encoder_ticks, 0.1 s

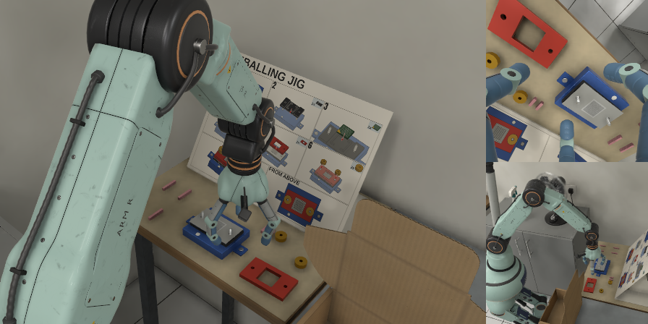R joints 6 28 102 2 41 -87, 478 -52 889, 0 0 -100, 18 98 0, 87, tips 0 -52 147, 45 25 147, -45 26 147. Torso joints 255. Camera -254 -265 1608, 77 23 -59, 31 -95 4
2116,2366,3209,2065,2516,1062,87,0,-52,147,45,25,147,-45,26,147,255

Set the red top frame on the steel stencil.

2174,2370,3266,2082,2455,1269,88,0,-52,147,45,26,147,-45,26,147,255
